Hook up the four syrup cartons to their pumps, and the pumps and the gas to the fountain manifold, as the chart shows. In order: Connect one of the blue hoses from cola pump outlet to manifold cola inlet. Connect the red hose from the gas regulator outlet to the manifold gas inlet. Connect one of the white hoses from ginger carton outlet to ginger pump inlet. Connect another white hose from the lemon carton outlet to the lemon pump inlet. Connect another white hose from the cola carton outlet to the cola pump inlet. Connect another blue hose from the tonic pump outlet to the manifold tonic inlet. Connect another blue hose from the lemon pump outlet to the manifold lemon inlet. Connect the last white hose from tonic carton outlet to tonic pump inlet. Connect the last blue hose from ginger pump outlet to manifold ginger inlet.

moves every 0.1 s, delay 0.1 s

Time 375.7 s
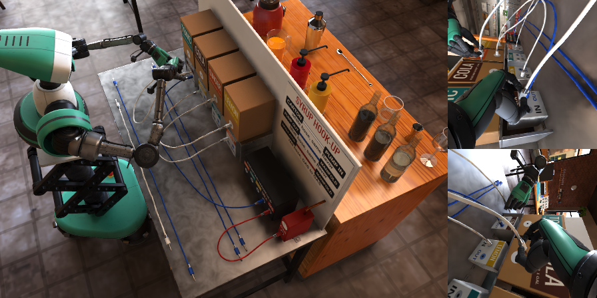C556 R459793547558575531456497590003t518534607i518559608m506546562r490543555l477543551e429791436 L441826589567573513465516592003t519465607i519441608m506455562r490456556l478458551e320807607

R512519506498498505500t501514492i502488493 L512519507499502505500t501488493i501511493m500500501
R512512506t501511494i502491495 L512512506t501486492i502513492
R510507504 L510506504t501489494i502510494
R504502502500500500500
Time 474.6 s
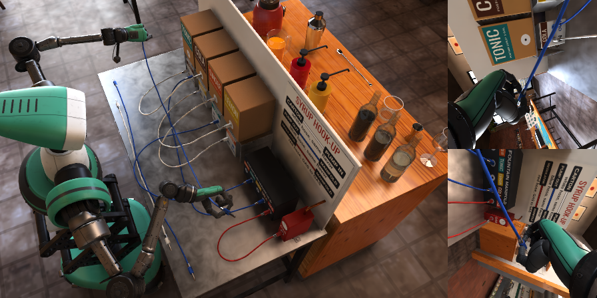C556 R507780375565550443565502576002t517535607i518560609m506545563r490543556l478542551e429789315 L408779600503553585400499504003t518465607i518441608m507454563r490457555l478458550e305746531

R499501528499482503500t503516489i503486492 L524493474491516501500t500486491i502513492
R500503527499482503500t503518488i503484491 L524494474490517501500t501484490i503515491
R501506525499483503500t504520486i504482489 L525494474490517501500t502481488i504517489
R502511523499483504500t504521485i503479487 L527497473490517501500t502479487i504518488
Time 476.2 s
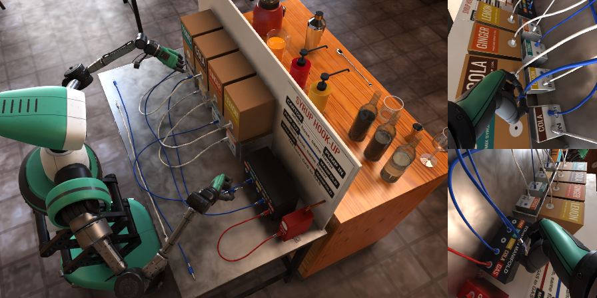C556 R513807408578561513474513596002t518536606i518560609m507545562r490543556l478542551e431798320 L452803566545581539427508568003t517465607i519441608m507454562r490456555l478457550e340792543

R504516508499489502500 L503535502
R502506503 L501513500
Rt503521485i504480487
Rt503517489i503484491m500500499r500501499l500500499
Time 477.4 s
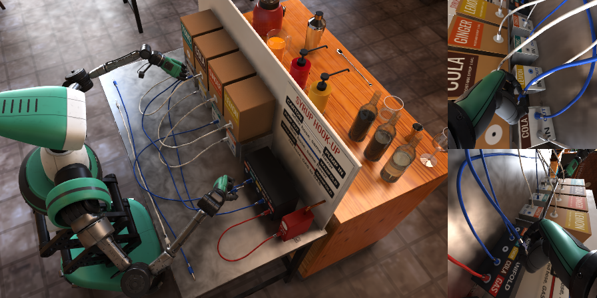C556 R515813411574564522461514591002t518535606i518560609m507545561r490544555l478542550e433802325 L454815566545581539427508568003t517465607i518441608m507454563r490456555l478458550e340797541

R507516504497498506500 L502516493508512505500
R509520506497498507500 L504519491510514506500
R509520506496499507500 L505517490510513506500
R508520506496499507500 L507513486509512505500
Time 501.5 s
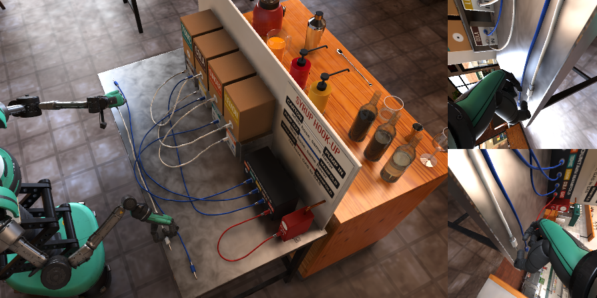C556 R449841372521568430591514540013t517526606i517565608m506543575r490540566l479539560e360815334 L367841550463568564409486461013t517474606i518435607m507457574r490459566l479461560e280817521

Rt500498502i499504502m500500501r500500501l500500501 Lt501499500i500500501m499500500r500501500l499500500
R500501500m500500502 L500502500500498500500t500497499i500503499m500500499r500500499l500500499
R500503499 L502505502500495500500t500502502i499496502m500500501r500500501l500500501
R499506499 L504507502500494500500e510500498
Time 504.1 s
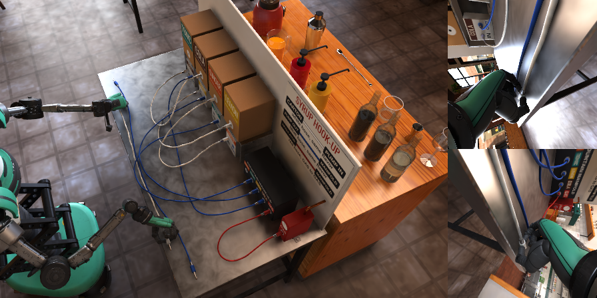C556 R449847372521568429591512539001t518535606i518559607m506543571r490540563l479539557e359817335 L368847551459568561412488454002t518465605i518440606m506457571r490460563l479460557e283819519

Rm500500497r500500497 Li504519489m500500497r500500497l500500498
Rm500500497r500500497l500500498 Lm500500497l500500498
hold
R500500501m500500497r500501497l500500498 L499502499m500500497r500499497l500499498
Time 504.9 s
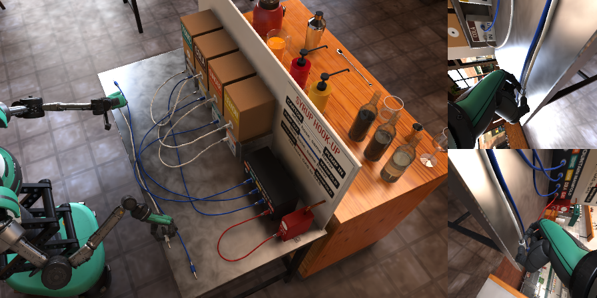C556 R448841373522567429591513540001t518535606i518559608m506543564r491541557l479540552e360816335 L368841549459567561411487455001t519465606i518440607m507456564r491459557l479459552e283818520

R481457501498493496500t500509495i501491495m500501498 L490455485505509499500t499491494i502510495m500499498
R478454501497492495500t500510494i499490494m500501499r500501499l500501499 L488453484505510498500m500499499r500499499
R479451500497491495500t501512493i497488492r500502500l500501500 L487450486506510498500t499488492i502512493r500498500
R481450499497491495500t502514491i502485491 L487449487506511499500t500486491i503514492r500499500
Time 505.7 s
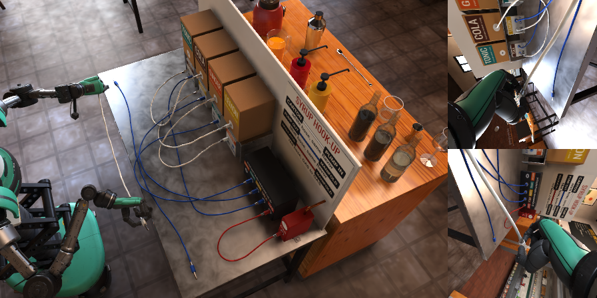C556 R433799373550556434579503562002t518535606i518559607m506545562r490543556l478542551e358803319 L359799539484556581401497483002t518465606i518440607m507455562r490457556l478458550e276807529

R485448497497490495500 L490450493506511498500t502478486i505521487
R489460497498493496500t502521486 L492462494505508499500t502480487i504519488
R495481498499497498500t502520487i504482488 L496482498t501482489i503517490
Rt502518489i504484489 L500497500t501484490i503516490m500500499
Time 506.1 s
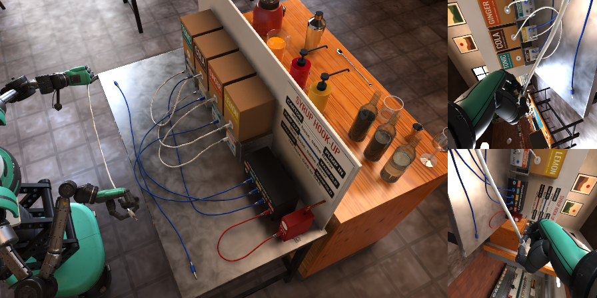C556 R428780372561550439570500571002t518535606i518559608m506545562r490543556l478542551e358795315 L356780536497550587400500497002t518465606i518441608m506455563r490457556l478458550e275800533

Rt501513492i503487492m500500499r500501499l500500499 Lt500488493i502512493r500499499
Rt501509495i502491495 Lt500490494i501510494
hold
Rm500500501l501500500 Li502510494r499500500
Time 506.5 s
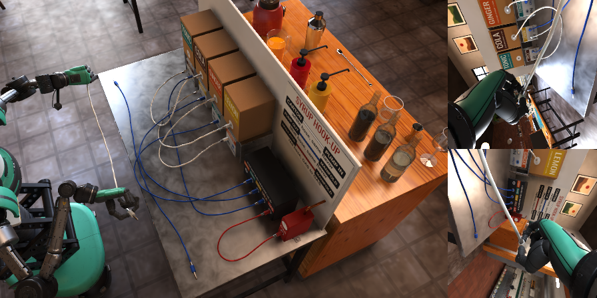C556 R428780372561550439570500571002t518535606i520559608m506545561r490544555l478542550e358794314 L356780536497550587400500496003t517465606i518441608m507455562r490456555l478458550e275799533

R499500500 L499500500
hold
Rr500499501l500500501
hold
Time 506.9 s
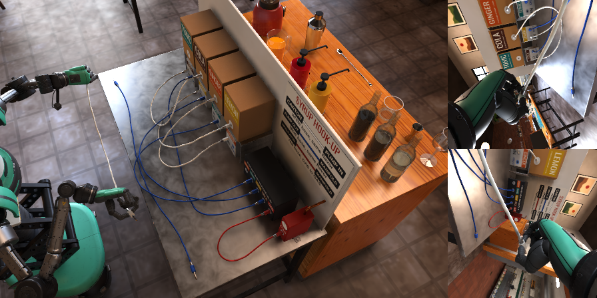C556 R428780372561550439570500571003t518534606i519559608m506545562r490544555l478542550e358794314 L356780536497550587400500496003t517465606i518441608m507455562r489457555l478458550e275799533

hold
B501501500
B504503500
B509505500
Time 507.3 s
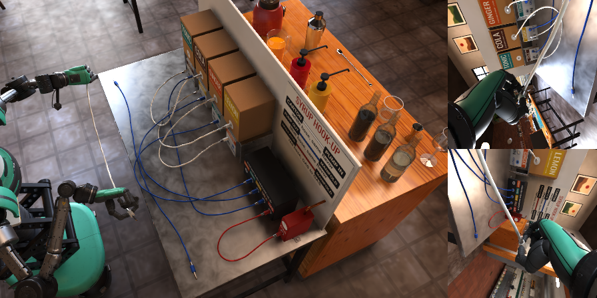C556 R428780372561550439571500571003t518534606i519559608m506545562r490543556l478542551e358794315 L356780537497550587400500496003t517465606i518441608m507455562r489457555l478458550e275799534

B515508499
B520511499
B524513499
B528516499
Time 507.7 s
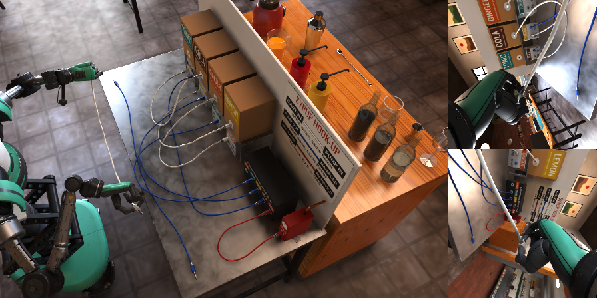C556 R433780378561550439571500571003t518534606i519559608m506545562r490543556l478542551e362794320 L361780543497550587400500497003t517465606i518441608m507455562r489457555l478458550e279799539

B531518499
B534520499
B537521499
B540522499
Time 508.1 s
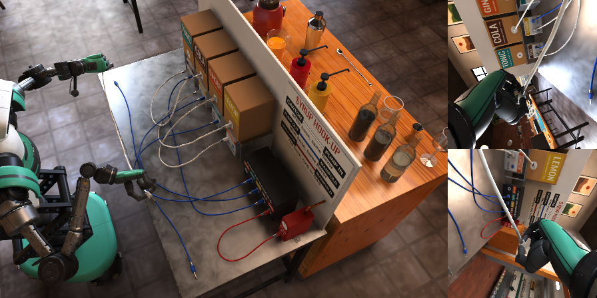C556 R442780391561550439571500571003t518534606i519559608m506545562r490543556l478542551e371794332 L371780556497550587400500497003t517465606i518441608m507455562r489457555l478458550e289799551

B541523499
B542524499
B542524499
B541523499
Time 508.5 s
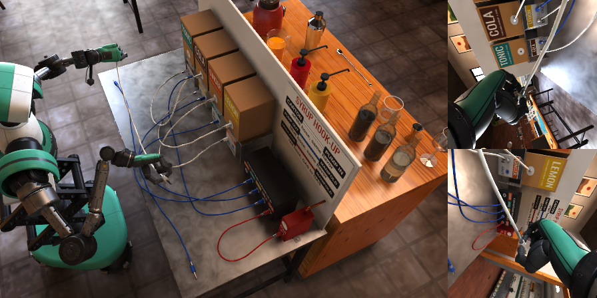C556 R454780407561550438571500570003t518534606i519559608m506545562r490543556l478542551e383794348 L384780572497550587400500497003t517465606i518441608m507455562r489457555l478458550e301799568

B540523499
B539522499
B537520498
B534519499
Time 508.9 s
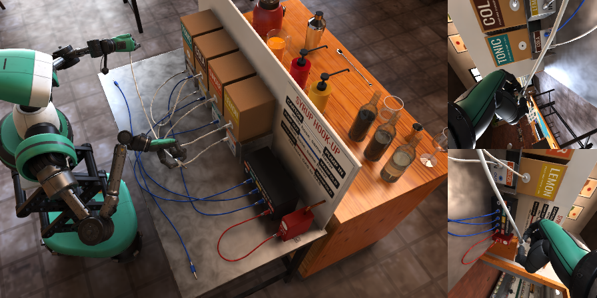C556 R466780422561550438571500570003t518534606i519559608m506545562r490543556l478542551e395794364 L396780588498550587400500498003t517465606i518441608m507455562r489457555l478458550e314799584

B530517499
B526515499
B522513499
Lt501490495i502511493m500500501 B518510500
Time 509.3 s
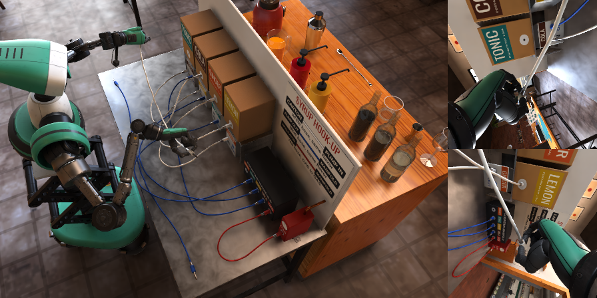C556 R475780433560550438572500570003t518534606i519559608m506545562r490543556l478542551e404794376 L406780599498550587400500498003t517465606i518441608m507455562r489457555l478458550e324799596

B513507500
B508504500
hold
hold
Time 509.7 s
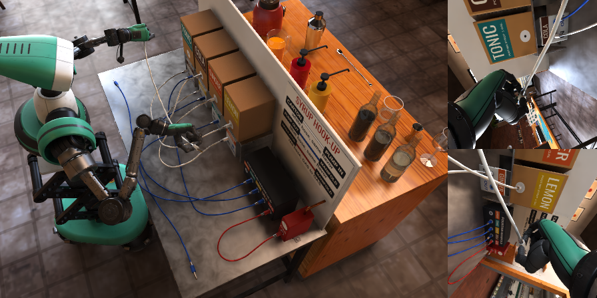C556 R479780438560550438572500570003t518534606i519559608m506545562r490543556l478542551e408794381 L409781604498550587400500498003t517465606i518441608m506455563r489457555l478458550e328799602

hold
hold
hold
hold
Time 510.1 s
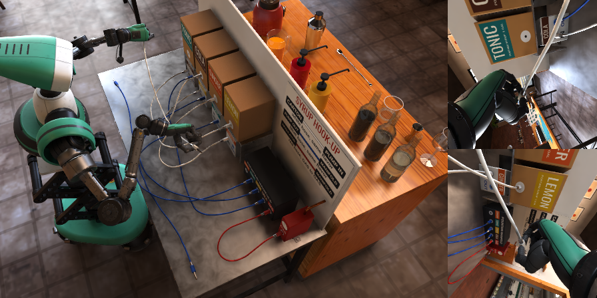C556 R478780438560550438572500570003t518534606i519559608m506545562r490543556l478542551e408794381 L409780603498550587400500498003t517465606i518441608m506455563r489457555l478458550e328799602

hold
hold
R499496513502493503500 L505496494499507500500
R498493526505486506500 L510492488498515501500
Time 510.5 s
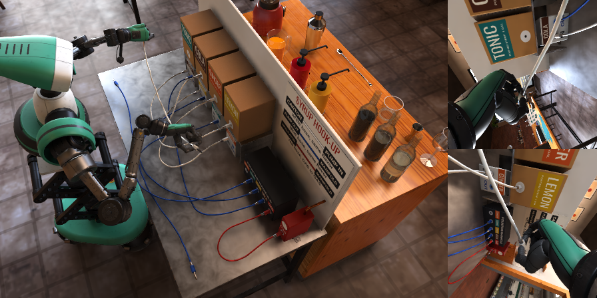C556 R478780438560550438572500570003t518534606i519559608m506545562r490543556l478542551e408794381 L409780603498550587400500498003t517465606i518441608m506455563r489457555l478458550e328799602

R498492531506483508500 L512491487497517501500t501489495i502512493
R498493531505483508500t501512494i502489493 L512491487497517501500t502486493i503514491
R498493531505483508500t501514493i502487492 L512491487497518501500t502484492i503515490
R499494531506484508500t502516491i503485490 L512491487497518500500t502482490i504517488
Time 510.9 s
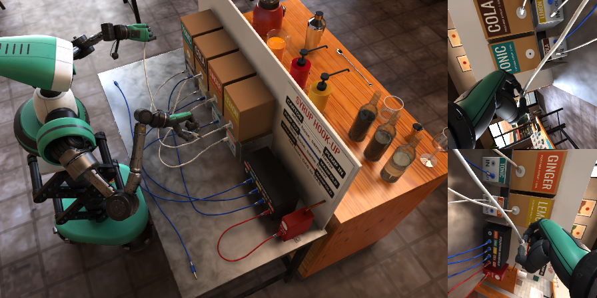C556 R478777452567562459551502586002t518535606i519559608m506545562r490543556l478542551e413796388 L415776597520553582403498525003t517465606i518441608m506455563r489457555l478458550e328799602

R500496532506484507500t502518489i503483488 L513492488497517500500t502480488i503519486
R502500534506483507500t502518490i504484489 L513494489497517501500t503479486i503521484
R505504537506483508500t502518489i504483489 L514496489497518501500
R506508538506483508500t502520487i504481487 L514498490497518500500
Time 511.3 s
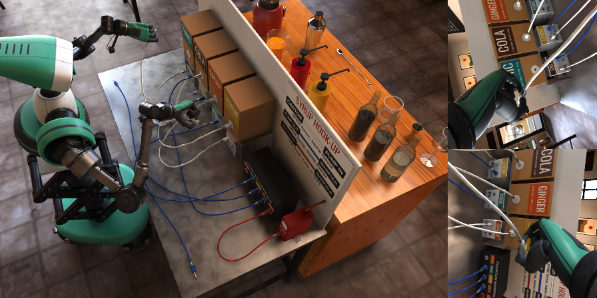C556 R478777468567572482528498596003t519534607i518559607m506545562r490543556l478542551e419798396 L422774591540557572413498549002t517465606i519441608m506455563r489457555l478458550e329799602

R507514537505485507500t502521486i505481486 L515500491497517501500
R507519534505487506500t502523486i505479486 L515502492497517501500
R507527527504489504500 L515504492497517500500
R507536520503492503500 L516507492497517500500
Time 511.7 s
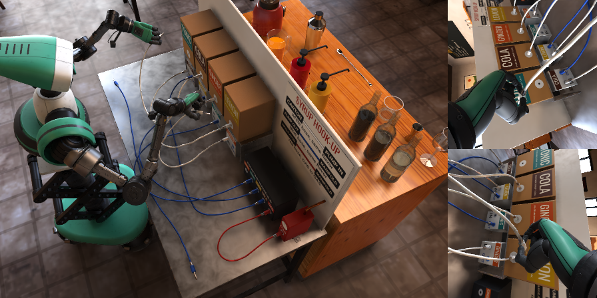C556 R481784484561579501507493600002t519535607i518559608m506545562r490543556l478542551e423801406 L429774587556560557429500570002t517465606i519441608m506455563r489457555l478458550e331801601

R506544513502495502500 L516507492497517501500
R506549507t501519488i504482488 L517507492497518501500
R505552503t500516491i503485490r499500499 L517507492497518501500
R504550501t500511494i502489493m500500499l500500499 L515507494497516501500
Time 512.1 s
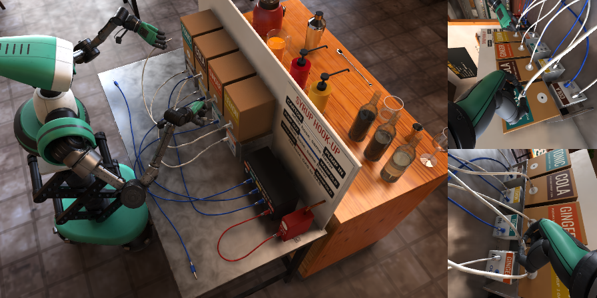C556 R484804490559581506501492600002t519535607i518559608m506545562r490543556l478542551e418809406 L437778582568563538450502586002t517465606i519441608m506455563r489457555l478458550e334803599

R502531501 L509504497498510500500
R501510500l501500500
Rt501512494m500500501 L500499500500500500500t503480488i504519486
Rt500511494 Lt502484491i503516489m500500499
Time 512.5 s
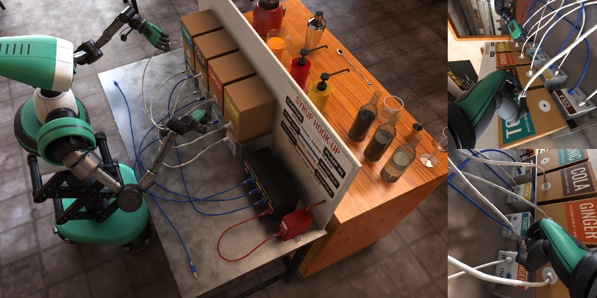C556 R485815490559581506502491600002t518534607i518559608m506545562r489543555l478542550e413814404 L441779581572564528461504592002t517465606i519441608m506455563r489457555l478458550e338803597

Lt502489494i502512492m500500498r500499499l500499499
Rt501511494 Lt501490495i502511493m500500499
L499500500r501500500l500500501
Lt501490495m500500501r500501501
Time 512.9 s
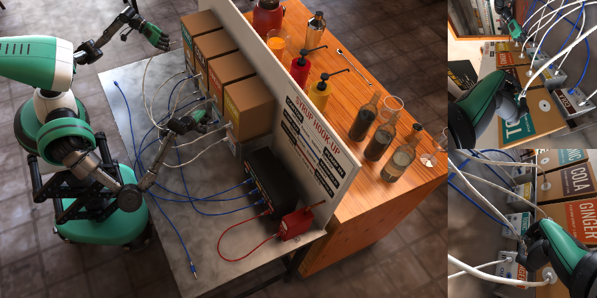C556 R485815490559581506502491600002t518534607i518559608m506545563r489543555l478542550e413814404 L441779581571564528461504592003t517465607i518441608m507455561r490456555l478457550e338803597

hold
hold
hold
R499508506496493499500 L502508501499500502500
R498515511491487497500 L504517503499500504500
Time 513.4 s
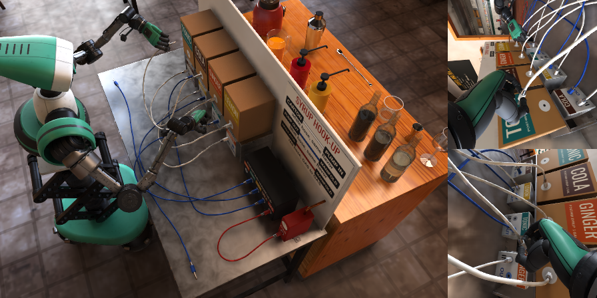C556 R485815490559580506500492600002t518534607i518559608m506545563r489543555l478542550e413814404 L441780581571564528460504592003t517465607i518441608m506455562r490457556l478458551e338803597

R497518514489486496500t501512494 L506521504498501505500
R496517516489486497500t501514492i503486491 L506520504498501504500
R495514519490487497500t500511494i502489493 L505520504498501504500
R494510522491488497500 L505520504498501504500
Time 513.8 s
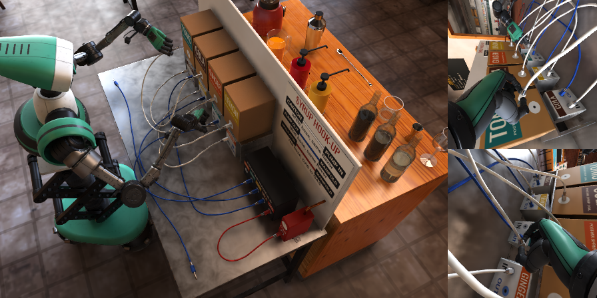C556 R484823497562578506479509597002t518534607i518559608m506545563r489543555l478542550e416813408 L443789583567570525461504592003t517465607i518441608m506455562r490457556l478458551e338805597

R492507526492488497500 L505519503499501504500
R491505529493489498500 L505518503499500504500
R491505530493491498500i502489494 L505515504499500503500
R491505529494492498500t502514492i503487493 L506512504499500502500
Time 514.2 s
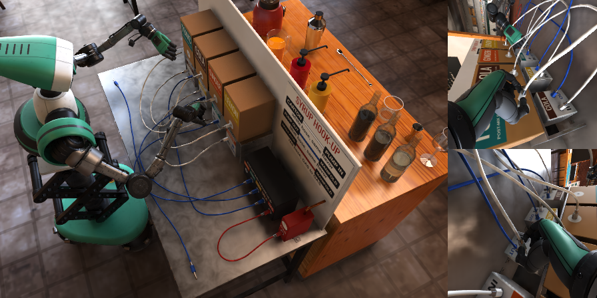C556 R481826508564577507464521591003t518534607i518559608m506545563r489543555l478542550e420812417 L445797584563574523462503592003t517465607i518441608m506455562r490457556l478458551e339807595

R493507524495494498500t502516490i503485491 L506508504499500502500
R497510517497497499500t502518489i503483489 L506505503
R500514510t502520488i500482488 L507504503
R502514506t503522486i502480486 L507503503
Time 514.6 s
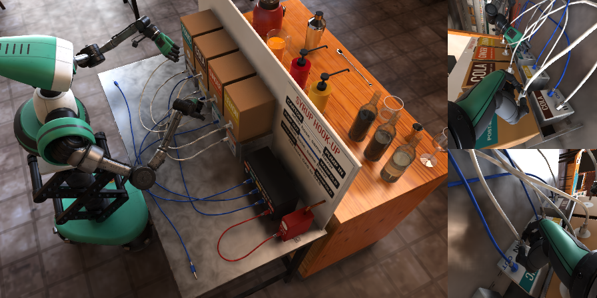C556 R479829517565576508458527587002t518535607i520559608m506545563r489543555l478542550e422811425 L448801585561576522462503592003t517465607i518441608m506455562r490457556l478458551e341807595

R501509503t503523485i504479485
R500503501t503521486i504480486
R500500500499500499500t502518489i503483489
Rt503520487i504481487
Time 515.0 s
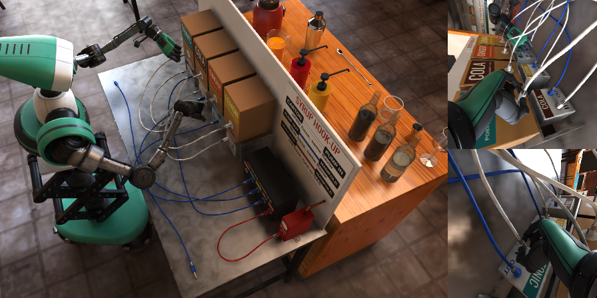C556 R479834519565576508458527587002t517535607i519559609m506545563r489543555l478542550e422813426 L450802586561576522462503592003t517465607i518441608m506455562r490457556l478458551e342807594

Rt503522485i504479485
Rt504523484i505479484 L501500500
R503500500 L503500501
R507500500 L505499502
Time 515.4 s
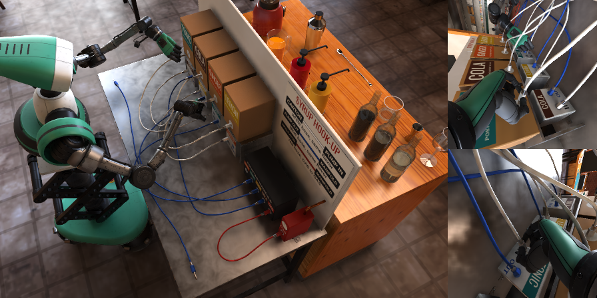C556 R480833519565575507458528586002t517535607i518559609m506545563r489543555l478542550e422812426 L450802586561576523462503592003t517465607i518441608m506455562r490457556l478458551e342807594

R508500502t503521486i504480486 L507499503
R508499503t502517489i503483489m500500499 L507500503
R508499503t502513492i503487492m500500498r500501499l500500499 L507500503
R508499503t501511494i501489493m500500499 L507500503
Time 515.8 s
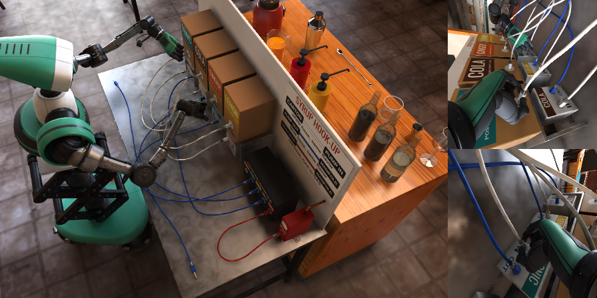C556 R483834520566575507458528587002t517535607i520559609m506545562r489543555l478542550e422812428 L453802587561576522462503592003t517465607i518441608m506455562r490457556l478458551e345806593

R505500502t501512494i499488493r500501500l500500501 L505499502
Rt502514492i499487492m500500501r500500501l500500501
Rt503516490i503484489
Rt504518488i504481487l501500500
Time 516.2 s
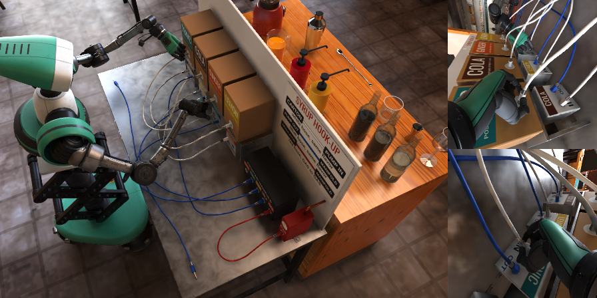C556 R485834520565575507458528586002t516535607i518559609m506545562r490544555l477542551e423811430 L455802588561576522462503592003t518465607i518441607m506455562r490457556l478458551e347805593

Rt504520487i505480486
Rt504522485i504478484 L500500500
R503500501501502498500i504478484 L502500501501501499500
R505500503502504495500 L505500502501502498500
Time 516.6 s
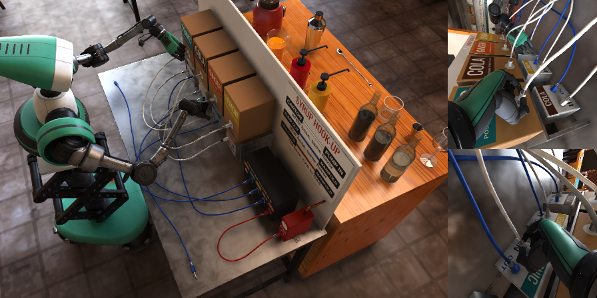C556 R485834520566575508458528587002t516535607i519559609m506545562r490544556l478542551e423811430 L455802588561576523462503593003t518466607i518441607m506455562r490457556l478458551e347805593

R506500503502504494500 L507499503501501497500t500489494i503512493
R508500504502504494500 L508500504501501498500t499486493i503513492
R508500503502503496500 L507501504t499484491i503515491
Lt499482490i500516489
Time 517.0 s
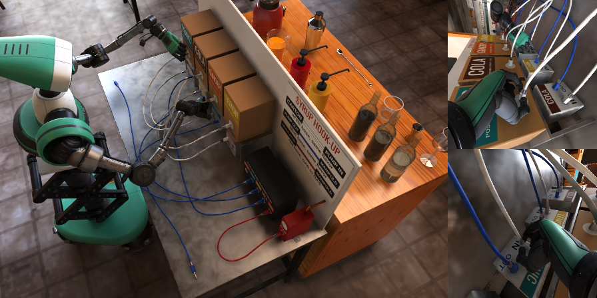C556 R486834522571570506465528589002t516535606i519559608m506545562r490544556l478542551e422813429 L456801589564573522464503593003t519466606i521441607m506455562r490457556l478458551e348805593

L503500501500500499500t501480488i502518487
L502500501t502478486i504520486
hold
hold
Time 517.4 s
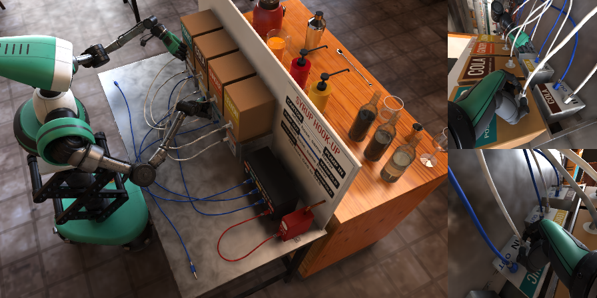C556 R487834522572569507466527590002t516535607i519559608m506545562r490544556l478542551e422813429 L457801589565573522464503593003t518466607i519441607m506455562r490457556l478458551e348805592

R502499499t503517490i503483489 L501500500t501483490i503516490
R501499499t501506497i501493497 Lt500494497i501506497
Rt500499500i501500500 Lt500501500i501500500
R501498499t501498500i501501500 L500500500t500501500i500499500
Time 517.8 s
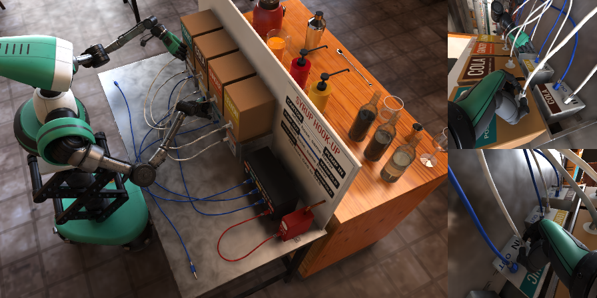C556 R487834522572569507466527590002t516535607i519559608m506545562r490544556l478542551e422813429 L457801589565573522465503593003t518466607i519441607m506455562r490457556l478458551e348805592

R500499499499500498500t500497500i500502500 L499500500501500499500t500502500i500498500
R498500499498499496500t500497501i499502500 L498500499503500498500t500503500i500497500
R495500498497497494500t500494500i499506499m500499502r500499501l500499501 L496500498507500497500t499506500i499494500m500501502r500501501l500501501
R493500498496495491500t500493501i498508499m500499506r500498505l501497503 L494500496510499495500t499506500i499493501m500501506r500501502l501502504
